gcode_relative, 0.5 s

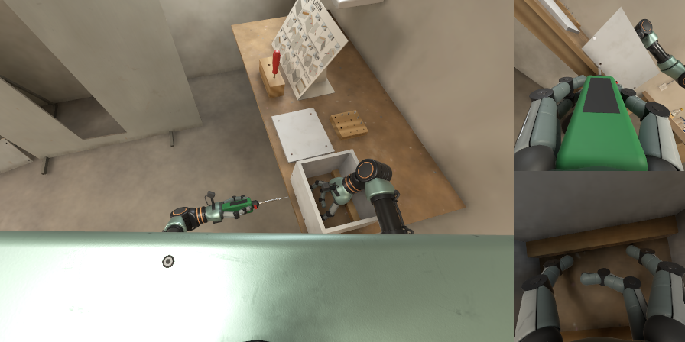R 338 -214 23, -12 48 -87, 99 14 -6, 45, tips 0 -47 145, 12 46 146, -12 -17 119. L 331 39 14, 24 -97 0, -69 -17 71, 35, tips 0 27 145, 12 -25 146, -12 -25 146. Base. Camera 113 0 774, 42 0 -91, 1 -100 0

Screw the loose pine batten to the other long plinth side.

T1 G91 G1 X-1.5 Y5.3 Z-5.8
T2 G91 G1 X0.0 Y0.0 Z0.0 A0.0 B0.0 C0.0 S20.4
M100 (base) 0.1 0.1 0.0
